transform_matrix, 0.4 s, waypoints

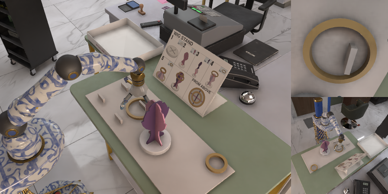R 622 -76 48, 1 -1 -100, 94 -34 1, 142, tips 0 -93 140, 80 46 141, -80 46 140. Base. Camera 109 -873 1045, 40 58 -71, 81 -58 -2
matrix: 0.343 0.939 0.007 0.622 0.939 -0.343 -0.008 -0.076 -0.005 0.010 -1.000 0.048; gripper: 0.142; thumb: 0.000 -0.093 0.140; index: 0.080 0.046 0.141; middle: -0.080 0.046 0.140
base: 0.000 0.000 0.000

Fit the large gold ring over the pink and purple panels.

matrix: 0.343 0.939 0.000 0.621 0.939 -0.343 -0.004 -0.077 -0.004 0.001 -1.000 0.026; thumb: 0.000 -0.088 0.143; index: 0.072 0.041 0.146; middle: -0.075 0.043 0.144
